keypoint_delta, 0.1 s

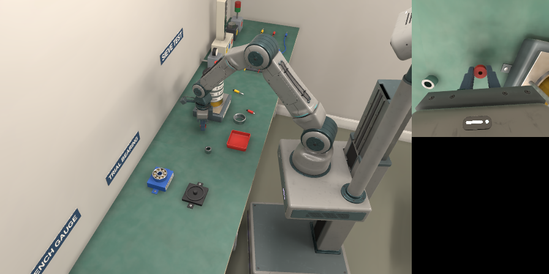R -20 1094 1145, 0 100 0, 5 0 100, 26. Base. Camera 1927, 0 71 70, 100 1 0

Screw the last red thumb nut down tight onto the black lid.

R500463502507499509495499489 B500500500
